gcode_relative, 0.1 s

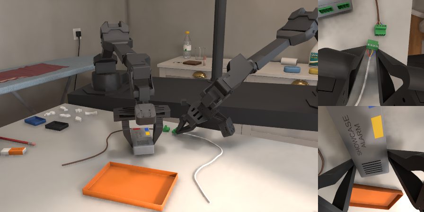R 525 -128 823, -2 0 -100, -44 90 0, 56. L 393 -48 816, -12 -62 -78, -98 19 0, 20. Camera 1199 126 1172, -91 -28 -32, -29 96 -1

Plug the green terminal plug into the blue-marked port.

T1 G91 G1 X-3.4 Y3.6 Z20.4 A1.6 B-1.5 C-3.1 S51.3
T2 G91 G1 X-0.3 Y4.0 Z19.0 A0.1 B-0.8 C0.3 S15.8
